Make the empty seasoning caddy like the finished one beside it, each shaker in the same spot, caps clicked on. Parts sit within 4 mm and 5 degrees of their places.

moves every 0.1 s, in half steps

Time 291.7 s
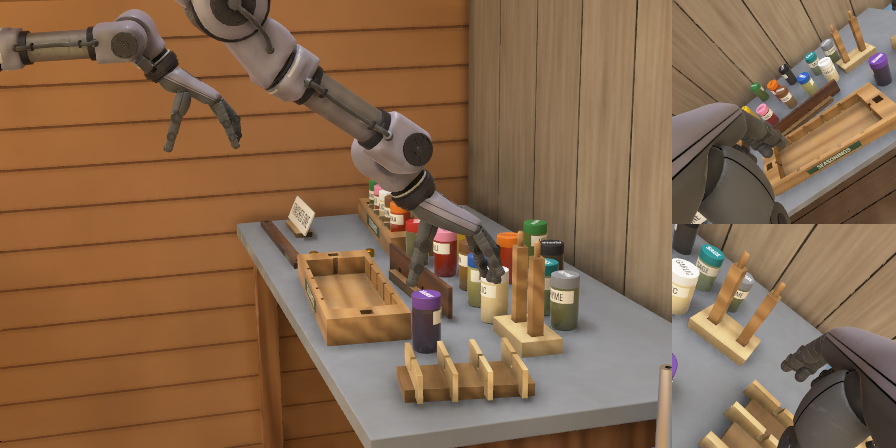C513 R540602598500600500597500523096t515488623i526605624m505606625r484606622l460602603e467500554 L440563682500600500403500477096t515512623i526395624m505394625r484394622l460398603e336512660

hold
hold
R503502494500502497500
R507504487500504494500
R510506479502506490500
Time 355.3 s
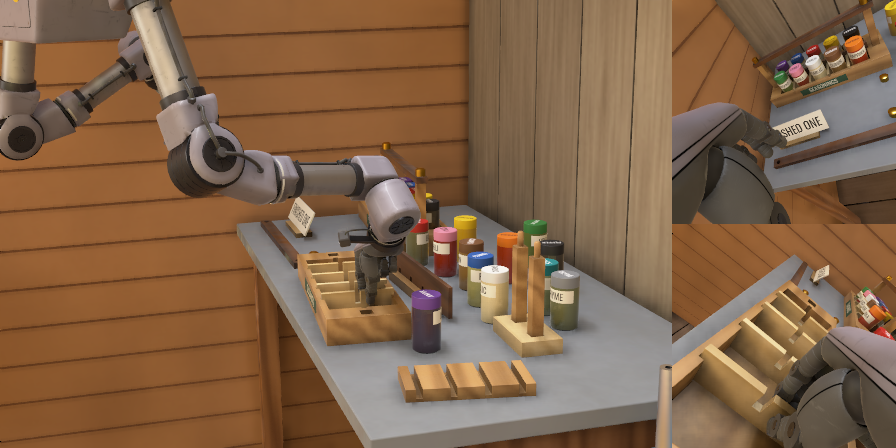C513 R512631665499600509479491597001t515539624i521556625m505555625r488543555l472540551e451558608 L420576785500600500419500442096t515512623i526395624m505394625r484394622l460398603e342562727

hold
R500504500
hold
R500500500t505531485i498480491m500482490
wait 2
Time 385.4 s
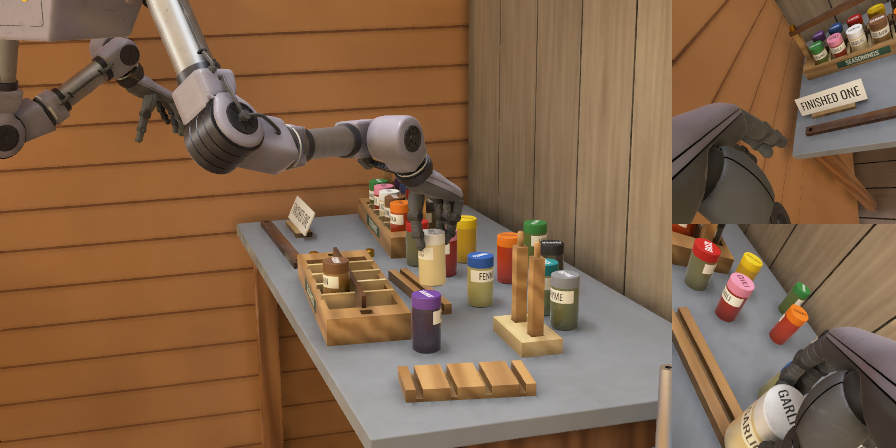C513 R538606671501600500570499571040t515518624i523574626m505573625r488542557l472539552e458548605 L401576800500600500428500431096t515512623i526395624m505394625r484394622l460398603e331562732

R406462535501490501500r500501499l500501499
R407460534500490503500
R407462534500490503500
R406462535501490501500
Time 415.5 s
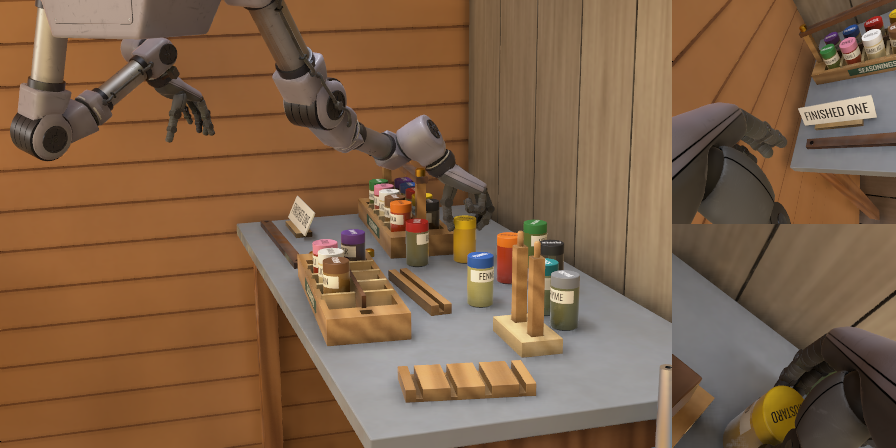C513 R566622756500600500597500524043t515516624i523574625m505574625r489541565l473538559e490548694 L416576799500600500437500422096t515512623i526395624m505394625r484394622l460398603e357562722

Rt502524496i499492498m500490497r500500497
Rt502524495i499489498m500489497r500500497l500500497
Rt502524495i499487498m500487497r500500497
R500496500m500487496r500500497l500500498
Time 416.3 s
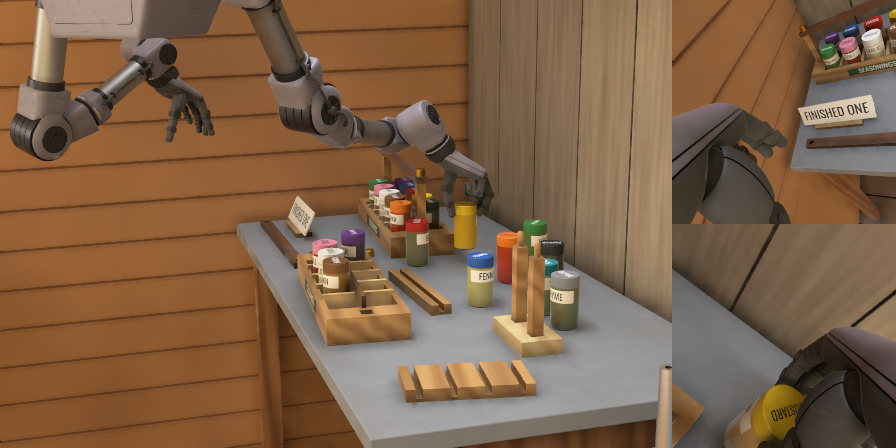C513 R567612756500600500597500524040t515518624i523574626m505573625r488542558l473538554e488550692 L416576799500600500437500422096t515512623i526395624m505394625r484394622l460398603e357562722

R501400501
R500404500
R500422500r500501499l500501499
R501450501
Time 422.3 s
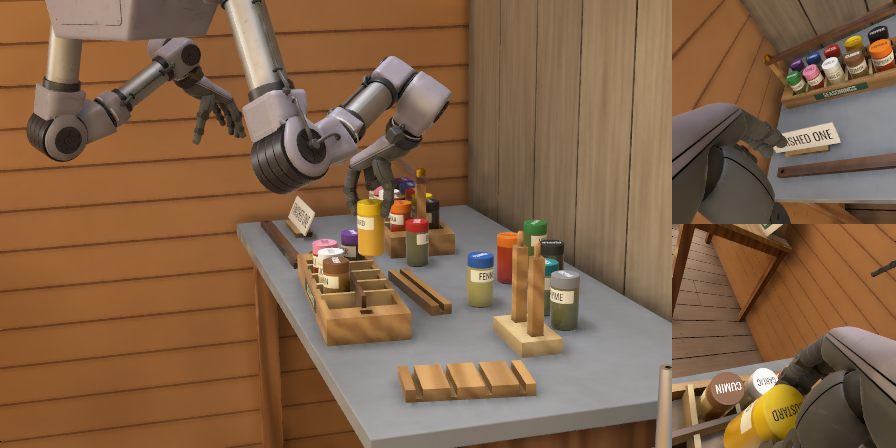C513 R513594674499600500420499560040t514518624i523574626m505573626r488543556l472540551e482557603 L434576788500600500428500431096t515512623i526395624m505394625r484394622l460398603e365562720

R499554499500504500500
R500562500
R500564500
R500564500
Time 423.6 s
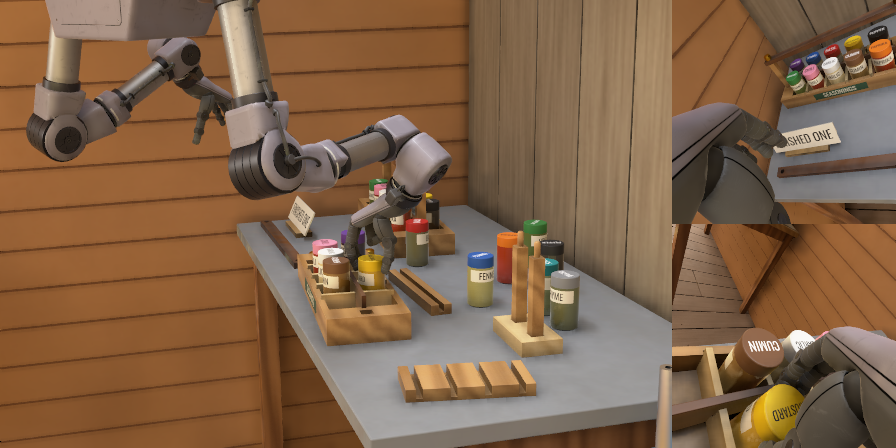C513 R513619674500600500421500561040t514518624i523574626m505573626r488543556l472540551e473561612 L434576788500600500428500431096t515512623i526395624m505394625r484394622l460398603e365562720

hold
Rt502518496i499491498m500491497
Rt500506499i500497499m500497499
Rt499500500i500501500m500501500
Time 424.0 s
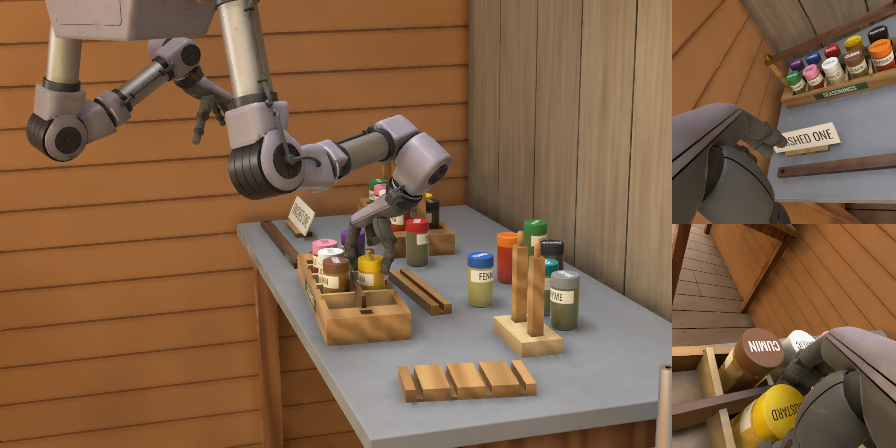C513 R513619674500600500421500561041t515518624i523574625m505573625r488543556l472540551e473561612 L434576788500600500428500431096t515512623i526395624m505394625r484394622l460398603e365562720

Rt499500500
Rt499500500m500501500
Rt499500500i500501500m500501500
Rt500497500i500503500m500503500
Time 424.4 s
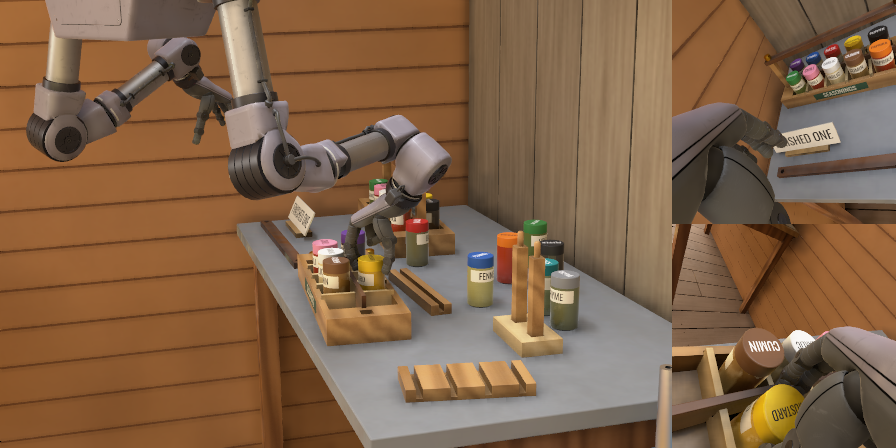C513 R513619674500600500421500561045t514516624i523576626m505575626r488543556l472540551e473561612 L434576788500600500428500431096t515512623i526395624m505394625r484394622l460398603e365562720

Rt500494500i501507500m500507500r500499503l500499502
Rt500492500i501508500m500509500r500499505l500499504
Rr500499505l500499504
Rt501497500r500499505l500499505
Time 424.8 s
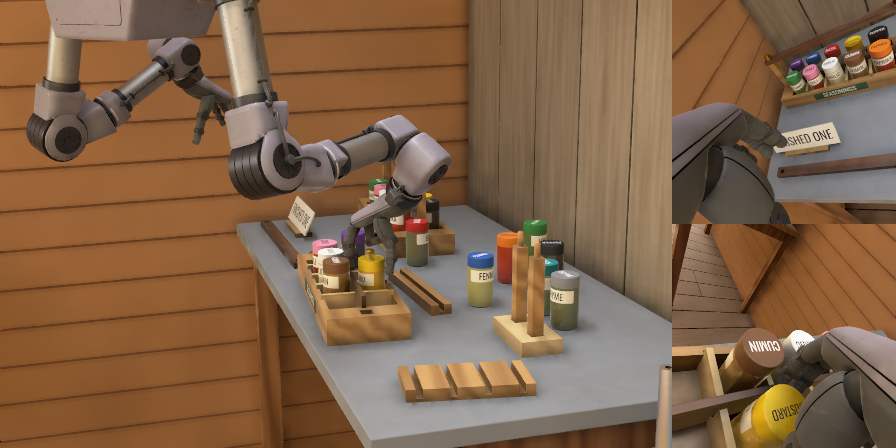C513 R513619674500600500421500561061t514509624i524584626m505584626r488542560l473539554e473561612 L434576788500600500428500431096t515512623i526395624m505394625r484394622l460398603e365562720

Rt501500500i500501500r500499505l500499504
R500494500r500499504l500499504
R500462500
R504430501500502500500
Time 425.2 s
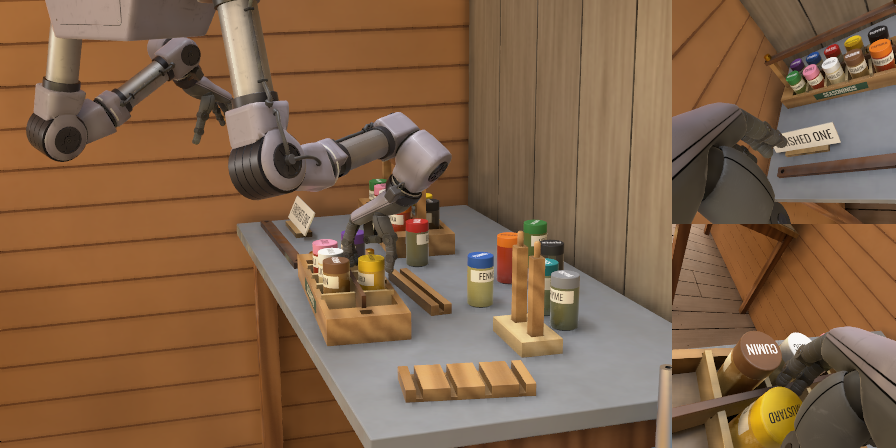C513 R513616674500600500421500561061t515508624i524585626m505585626r489540566l473538559e474561611 L434576788500600500428500431096t515512623i526395624m505394625r484394622l460398603e365562720

R517424509500512500500
R534440520500524500500
R556466538501540501500
R574492548501552501500
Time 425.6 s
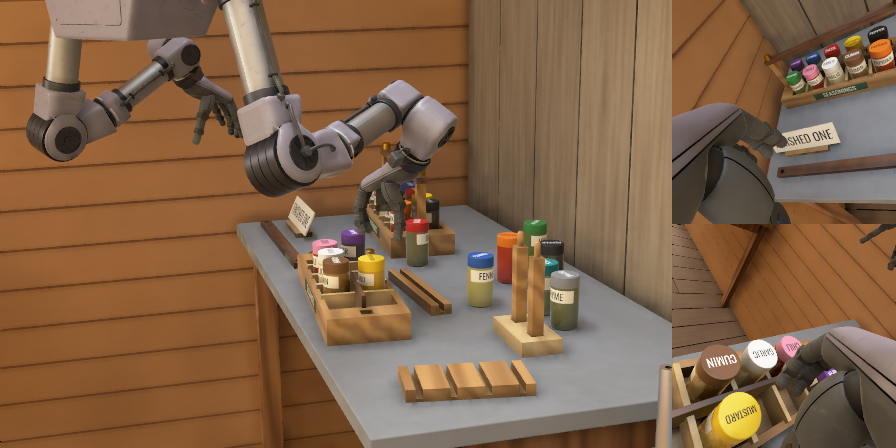C513 R518604677500600500429500570061t515508624i524585626m505585626r489540566l473538559e480559608 L434576788500600500428500431096t515512623i526395624m505394625r484394622l460398603e365562720

R585506554500560500500
R587510555500562500500
R587514558500564500500
R587514555500562497500
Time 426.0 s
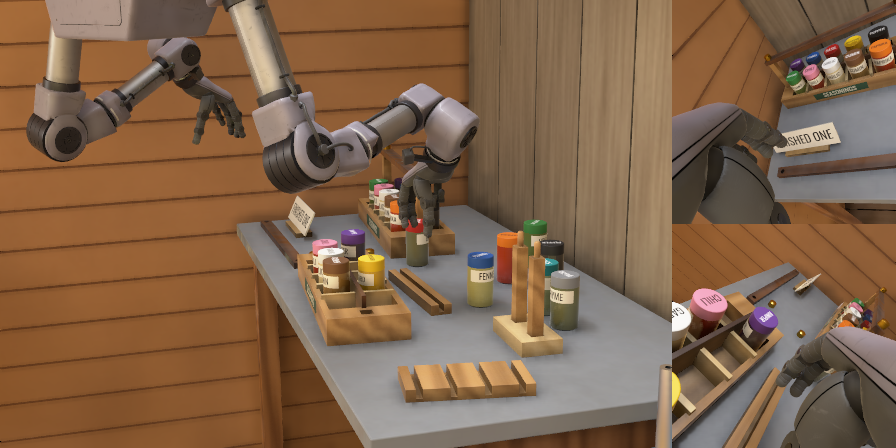C513 R538605689499600500470500596061t515508624i524585626m505585626r489540566l473538559e486560617 L434576788500600500428500431096t515512623i526395624m505394625r484394622l460398603e365562719

R587514555500562497500
R588512557500564497500
R588512557500564497500
R588514557500562497500
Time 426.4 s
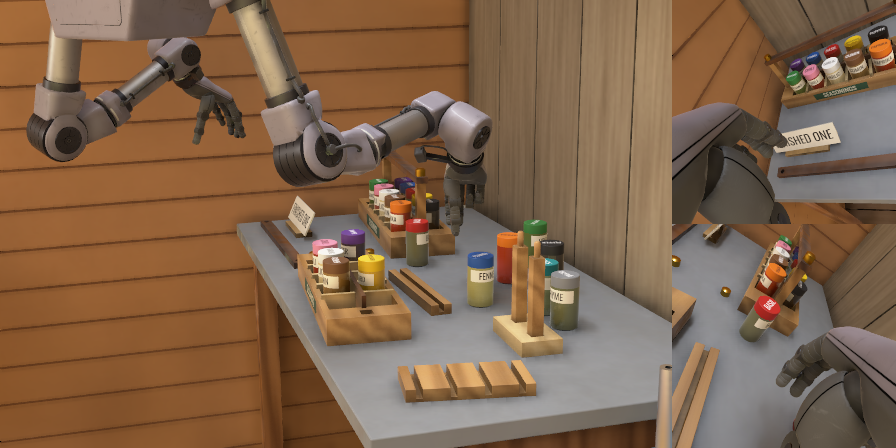C513 R556608701499600500515500599061t515508624i524585626m505585626r489540566l473538559e489560631 L434576788500600500428500431096t515512623i526395624m505394625r484394622l460398603e365562719

R588514557500562497500
R587512558500562497500
R582512557499562499500
R574512551497556497500
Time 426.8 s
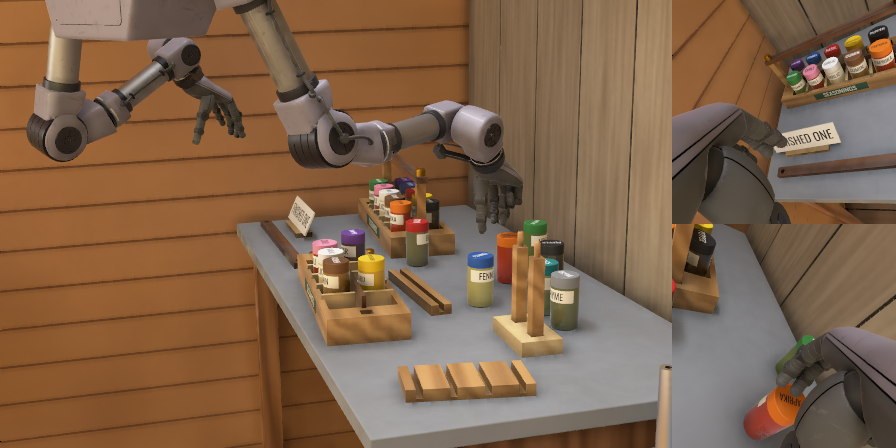C513 R575610713498600501557500582061t515508624i524585626m505585626r489540566l473538559e495557649 L434576788500600500428500431096t515512623i526395624m505394625r484394622l460398603e365562719

R556510538499542496500
R536508526500526497500
R517506512500512497500
hold
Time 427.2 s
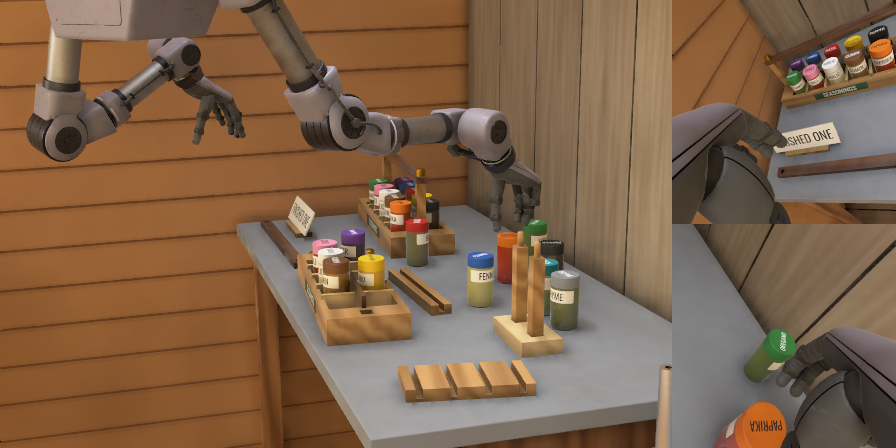C513 R583612719499600501573500568061t515508624i524585626m505585626r489540566l473538560e499552659 L434576788500600500428500431096t515512623i526395624m505394625r484394622l460398603e365562719

R499502499499502499500
R499500499
hold
R500502500t500502500i500499500m500498500
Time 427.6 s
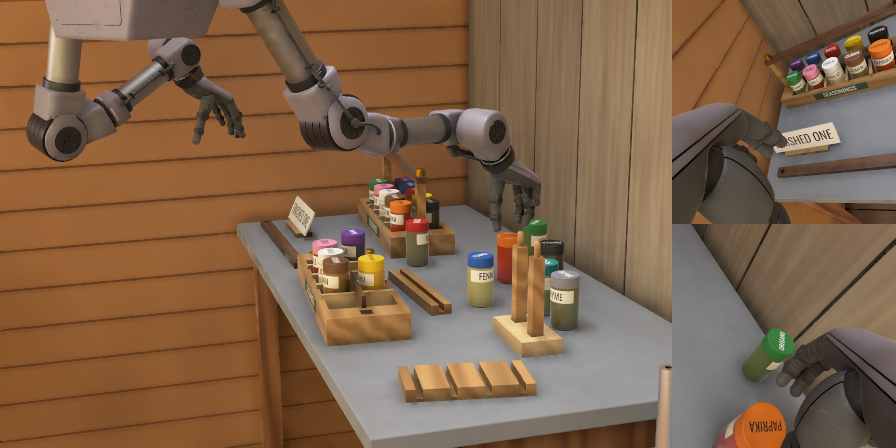C513 R583612719500600500574500568061t515508624i524585626m505585626r489540566l473538559e498553659 L434576788500600500428500431096t515512623i526395624m505394625r484394622l460398603e365562720

R499516499500498500500t500505500i500496500m500495500
R500532497500496500500t500505500m500495500
R500540497t500505500i500495500m500495500
R500538500500498500500t500504500i500495500m500495500
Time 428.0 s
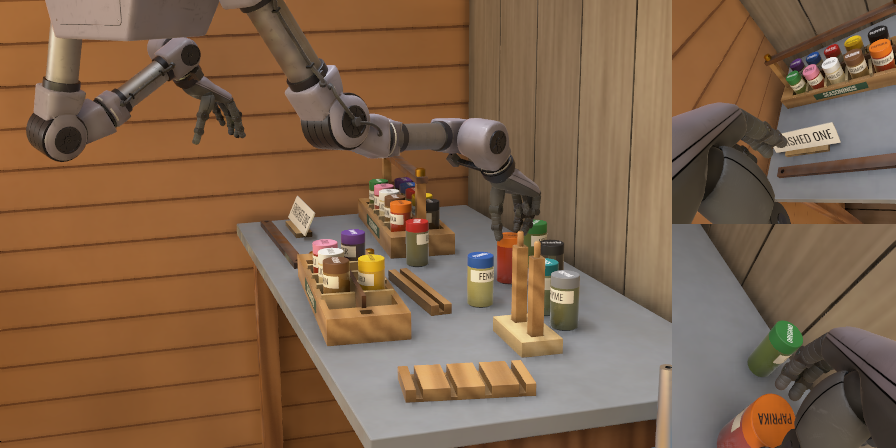C513 R583617718500600500573500569051t515514624i524581626m505580626r489540566l473538560e499552660 L434576788500600500428500431096t515512623i526395624m505394625r484394622l460398603e365562720

R500530500t500504500i500495500m500494500
R500520500t500504500i500495500m500494500
R500510500t500504500i499495500m500494500
Rt500499500i500499500m500499500
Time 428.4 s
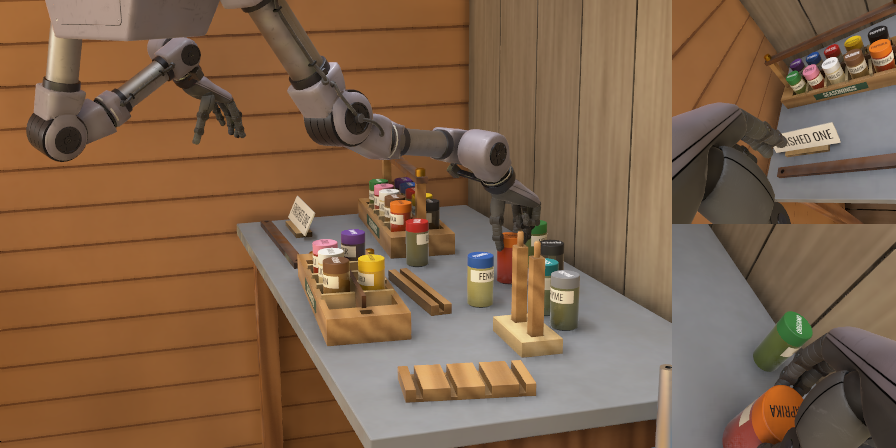C513 R583622718500600500572500569043t515516624i523575626m505574626r489540566l473538560e500551661 L434576788500600500428500431096t515512623i526395624m505394625r484394622l460398603e365562720

Rt500509499i500497499m500496498r500500499l500500499
Rt501519496i499493498m500493497r500500497l500500497
Rt502525495i499489498m500489497
Rt502523495m500489497r500500497l500500498
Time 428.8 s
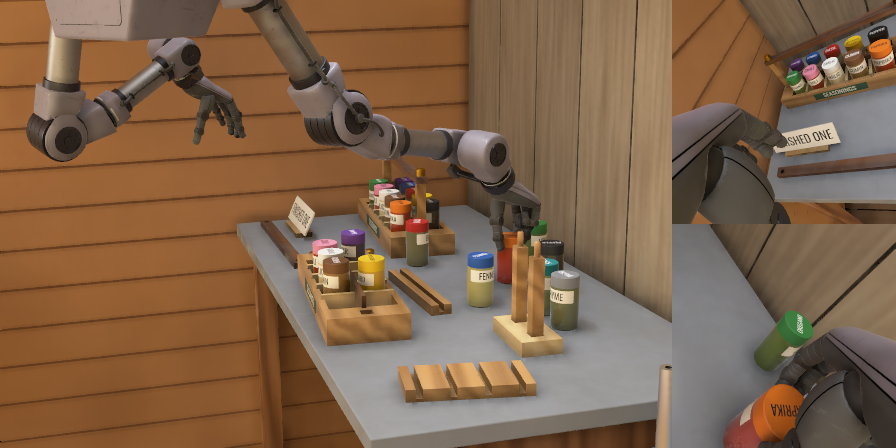C513 R583622718500600500572500569041t515518624i523574625m505573625r489540563l473538557e500551661 L434576788500600500428500431096t515512623i526395624m505394625r484394622l460398603e365562720

Rt502523495i499488498m500488497r500500497l500500498
Rl500500498
R499498499r500500497l500500498
R493486496500496500500
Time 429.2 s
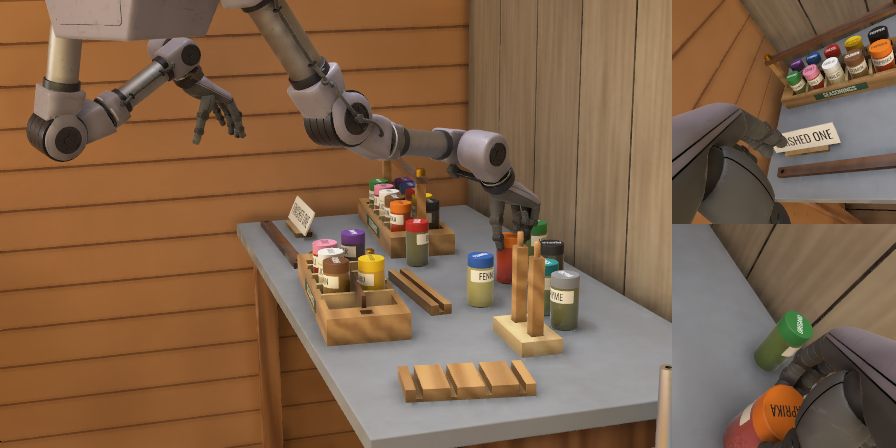C513 R583622718500600500572500569041t515518624i523574625m505573625r489540560l473538555e500551661 L434576788500600500428500431096t515512623i526395624m505394625r484394622l460398603e365562720

R486470488500490500500r500501497l500501498
R469456474500476500500
R450446459500464500500
R432442449500452500500r500501499l500501498
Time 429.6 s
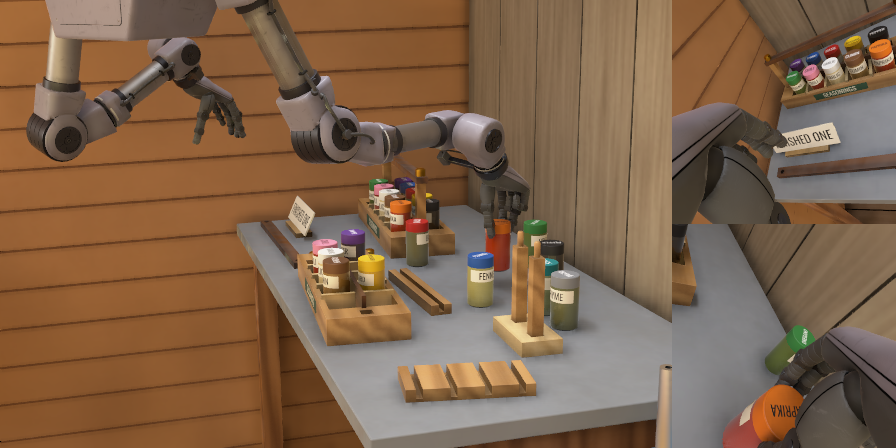C513 R575612712501600500557500582040t515518624i523574625m505573625r488541557l473539553e495556651 L434576788500600500428500431096t515512623i526395624m505394625r484394622l460398603e365562720

R423442443499448501500
R421442440499444501500
R421444440500444503500
R419452439500442503500
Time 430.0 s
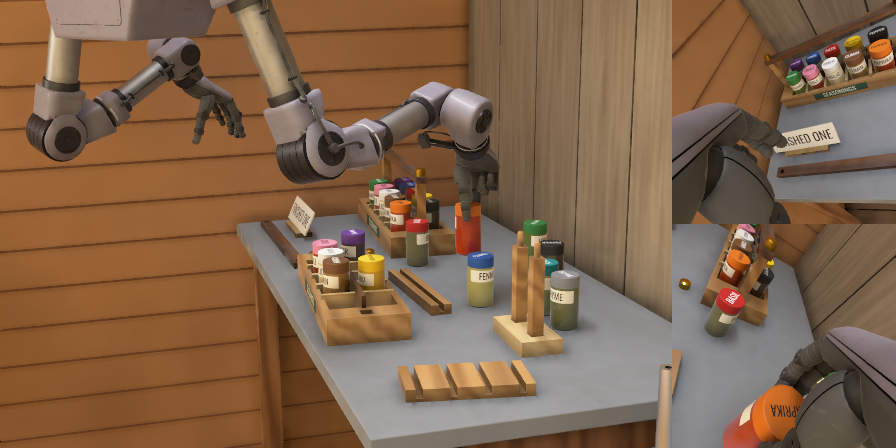C513 R558600700501600499521500598040t515518624i523574625m505573625r488542556l472540551e490560632 L434576788500600500428500431096t515512623i526395624m505394625r484394622l460398603e365562720

R416460436500440503500
R414472433501438504500
R411478430501436504500
R412480432500438503500
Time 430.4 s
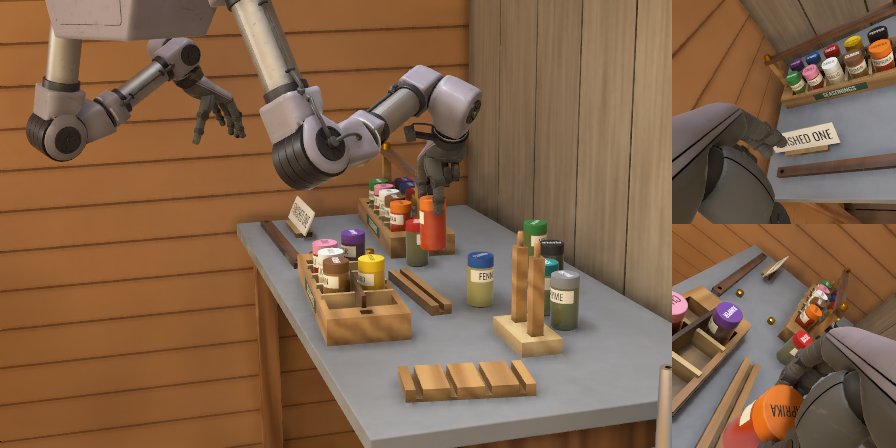C513 R540595685501600500477500597040t515518624i523574625m505573625r488542556l472540551e490557610 L434576788500600500428500431096t515512623i526395624m505394625r484394622l460398603e365562720

R411482433500438503500
R409486432500436503500
R409490432499436504500
R411494433499436504500
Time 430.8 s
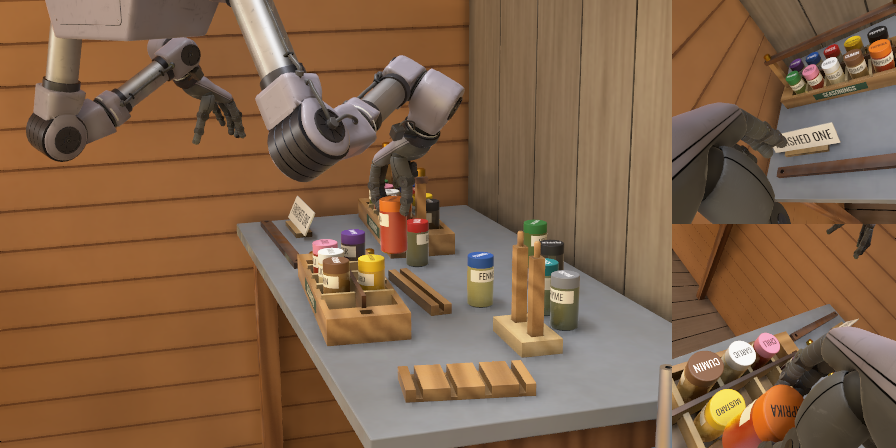C513 R521592671501600500436501577040t515518624i523574625m505573625r488542556l472540551e489550593 L434576788500600500428500431096t515512623i526395624m505394625r484394622l460398603e365562720

R411496433500438503500
R414500433500440503500
R421502438499444501500
R440502455499456501500
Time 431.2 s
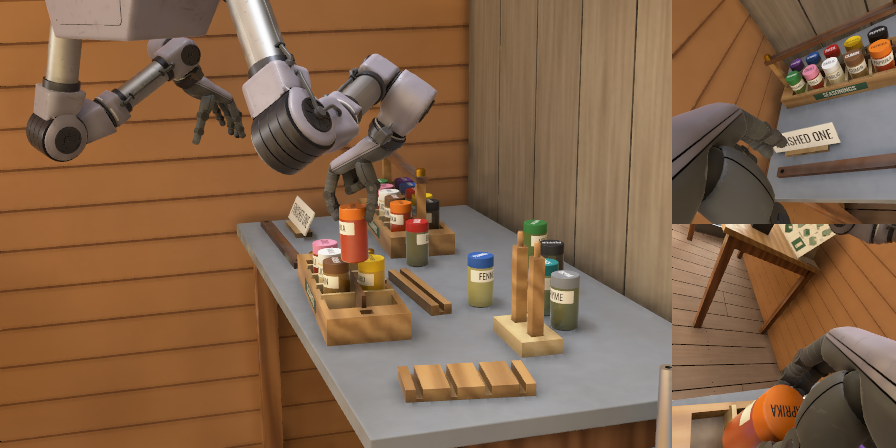C513 R504592658501600500410501544040t515518624i523574625m505573625r488542556l472540551e485545583 L434576788500600500428500431096t515512623i526395624m505394625r484394622l460398603e365562720

R460502469500472503500
R482500484499486501500
R494500494
hold
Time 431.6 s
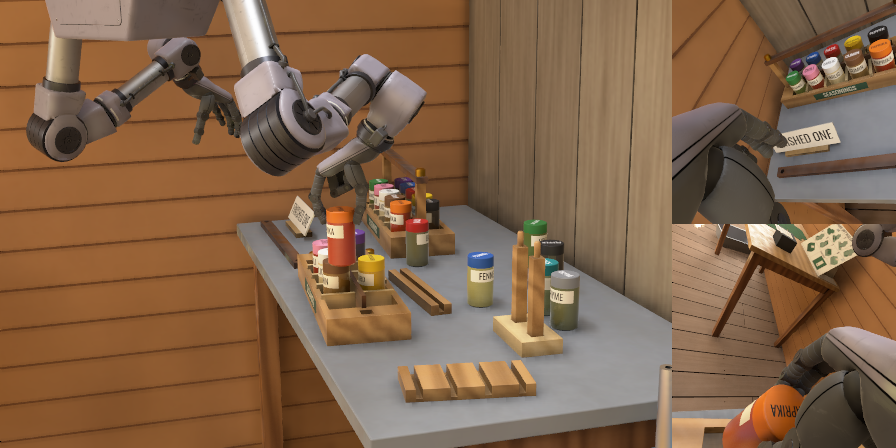C513 R500592655501600500407501536040t515518624i523574625m505573625r488542556l472540551e481545582 L434576788500600500428500431096t515512623i526395624m505394625r484394622l460398603e365562720

hold
R500520500501500501500t503524495r500501499l500501500
R500540500503500503500
R499554501
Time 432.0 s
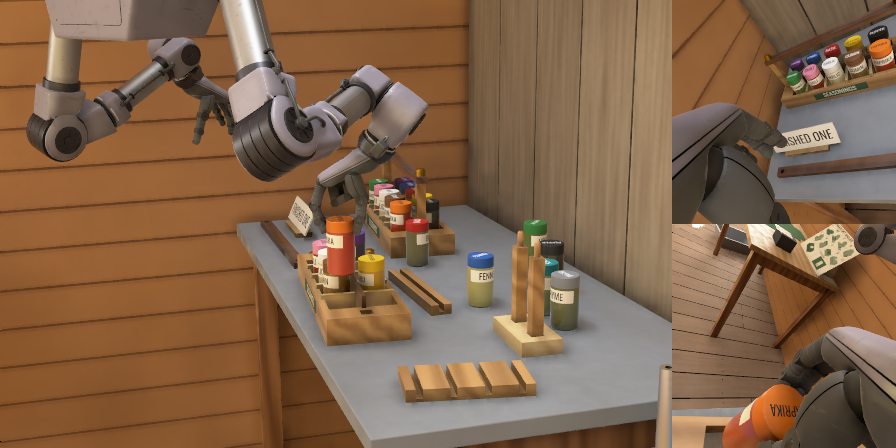C513 R500597655499600501407499536040t515518624i523574625m505573625r488543555l472540551e478548584 L434576788500600500428500431096t515512623i526395624m505394625r484394622l460398603e365562719

R500560500
R500564500
R500564500
R500558500
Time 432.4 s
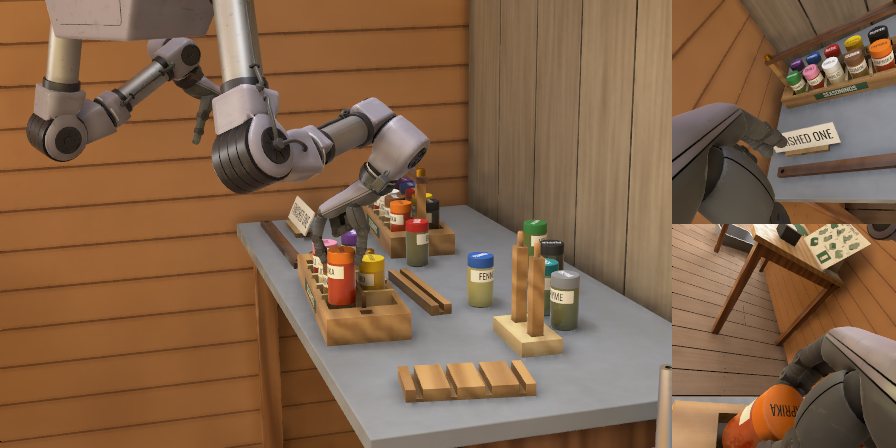C513 R500610655499600501407499536040t516518624i523574625m505573625r488543555l472540551e470554592 L434576788500600500428500431096t515512623i526395624m505394625r484394622l460398603e365562719

R500548500
R500538500
R500526500500500500500
R500516500
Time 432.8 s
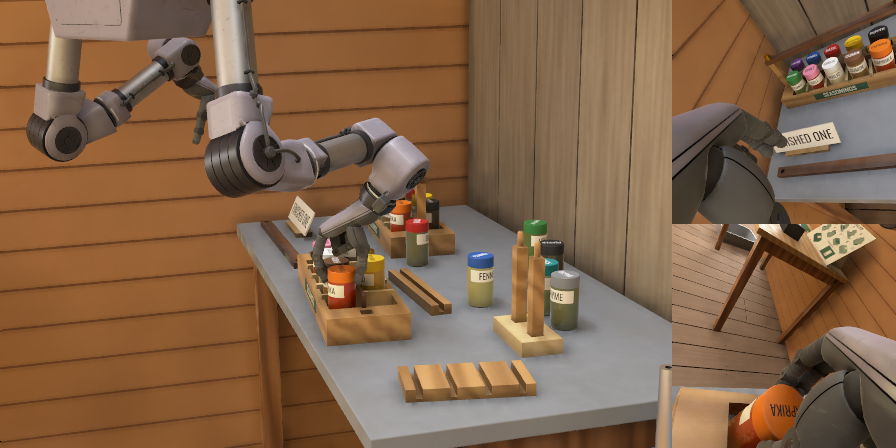C513 R500618655499600501407499536040t516518624i523574625m505573625r488543555l472541551e466557597 L434576788500600500428500431096t515512623i526395624m505394625r484394622l460398603e365562719

R500508500
R500504500
hold
hold
R500500500
hold
hold
hold
R500500500
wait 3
Rt501522495i499489498m500489497
Rt500511498i500495499m500495498
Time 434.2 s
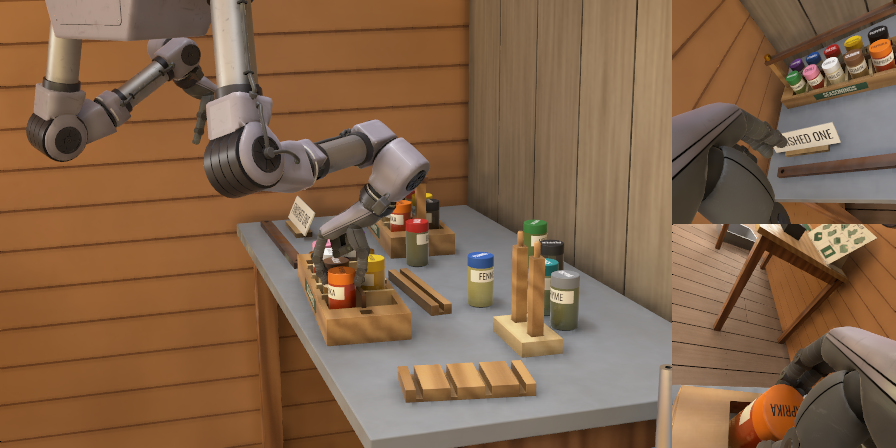C513 R500619655499600501407499536041t515518624i523574625m505573625r488543555l472541551e466557598 L434576788500600500428500431096t515512623i526395624m505394625r484394622l460398603e365562720

Rt501500500i500501500m500499500
Rt500499500m500501500
hold
Rt500499500i500501500m500501500
Rm500501500
Rt500495500i501505500m500506500r500499501l500500501
